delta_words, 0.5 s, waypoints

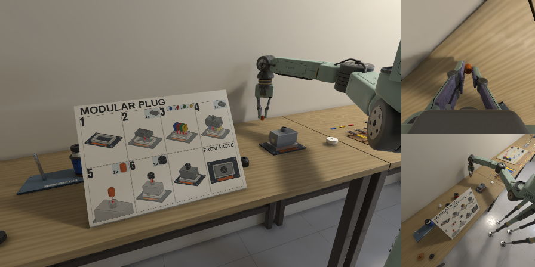R 300 330 1016, 0 100 0, 94 0 -35, 16. Base. Camera 390, -2 38 92, 100 5 0

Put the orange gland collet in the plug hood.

R right 3 up 81 near 64 ccw 3 close 2 B500500500
